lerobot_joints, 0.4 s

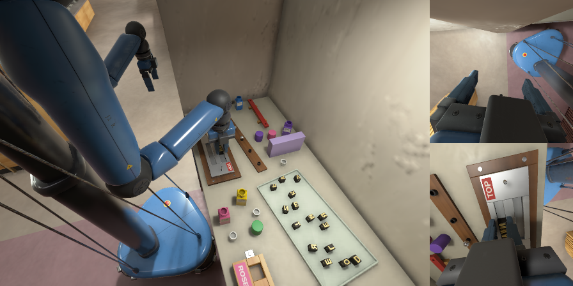R joints -15 -11 109 0 -98 125, 357 -142 51, 0 0 -100, -94 35 0, 23. L joints 27 -15 130 0 -113 -62, 300 329 143, 1 1 -100, -56 -83 -1, 94. Torso joints 845. Base. Camera 91 -536 629, 34 57 -75, 82 -57 -6
{"right_j1.pos": -15.0, "right_j2.pos": -11.0, "right_j3.pos": 109.2, "right_j4.pos": 0.0, "right_j5.pos": -98.2, "right_j6.pos": 125.3, "right_grip.pos": 24, "left_j1.pos": 27.4, "left_j2.pos": -15.4, "left_j3.pos": 129.6, "left_j4.pos": 0.0, "left_j5.pos": -113.5, "left_j6.pos": -61.7, "left_grip.pos": 100, "t1.pos": 845.0, "forward.pos": 0.0, "left.pos": 0.0, "turn_left.pos": 0.0}

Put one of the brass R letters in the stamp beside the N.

{"right_j1.pos": -4.9, "right_j2.pos": -10.2, "right_j3.pos": 110.8, "right_j4.pos": 0.1, "right_j5.pos": -100.5, "right_j6.pos": 113.9, "right_grip.pos": 24, "left_j1.pos": 27.3, "left_j2.pos": -15.4, "left_j3.pos": 129.6, "left_j4.pos": 0.0, "left_j5.pos": -113.5, "left_j6.pos": -61.6, "left_grip.pos": 100, "t1.pos": 845.0, "forward.pos": -0.1, "left.pos": 0.0, "turn_left.pos": 0.0}
